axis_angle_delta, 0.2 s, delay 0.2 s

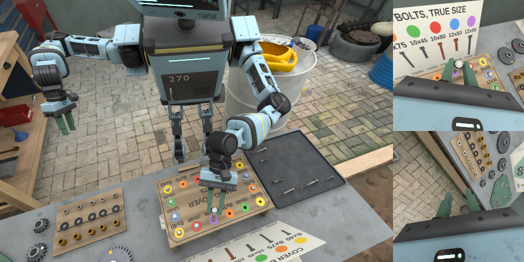R 344 -498 267, 43 0 -90, 89 -16 42, 33. L 689 27 216, 70 -19 -68, -28 -96 -2, 23. Base. Camera 886 -35 838, -64 5 -77, 10 99 -2

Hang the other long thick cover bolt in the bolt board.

right position: 0.0 0.0 0.0
left position: -0.1 0.0 -4.8; rotation: -0.68 -0.68 0.27 0.1; gripper: 0.0
base: 0.0 0.0 0.0
